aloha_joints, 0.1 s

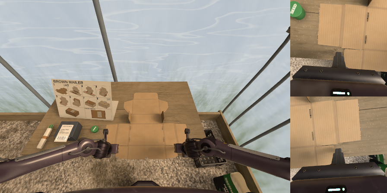R joints 28 57 -80 104 -26 -45 104, 370 -220 849, 31 1 -95, 0 -100 0, 0. L joints 26 55 -78 104 -27 -47 103, 368 205 849, 31 0 -95, 0 -100 0, 0. Torso joints 918. Base. Head 0 49. Camera 132 0 1625, 65 0 -76, 0 -100 0
[0.453, 0.957, -1.356, 1.816, -0.464, -0.827, 1.798, 0.00, 0.494, 0.993, -1.401, 1.813, -0.454, -0.785, 1.808, 0.00, 0.918, 0.000, 0.000, 0.000, 0.000, 0.861]

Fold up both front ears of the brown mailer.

[0.442, 0.915, -1.376, 1.766, -0.420, -0.838, 1.773, 0.00, 0.486, 0.963, -1.418, 1.763, -0.415, -0.777, 1.769, 0.00, 0.918, 0.000, 0.000, 0.000, 0.000, 0.861]
